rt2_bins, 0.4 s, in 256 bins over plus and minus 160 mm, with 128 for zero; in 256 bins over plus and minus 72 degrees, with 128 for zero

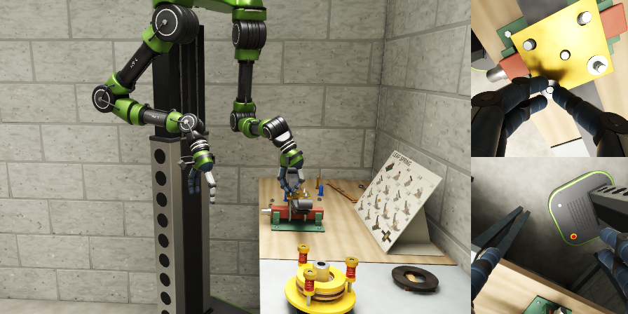R 193 -234 1017, -1 1 -100, -94 35 1, 103, tips 0 -61 145, 12 59 147, -12 59 147. L 379 58 994, 1 0 -100, 100 3 1, 4, tips 0 12 145, 12 -10 147, -12 -9 147. Base. Camera 976 -1180 1435, -55 80 -23, 82 57 1

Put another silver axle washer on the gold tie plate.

0 128 128 128 128 128 128 47 128 128 128 128 128 128 128 128 128 128 128 128 128 128 128 202 128 144 132 128 113 130 128 112 131 128 128 128
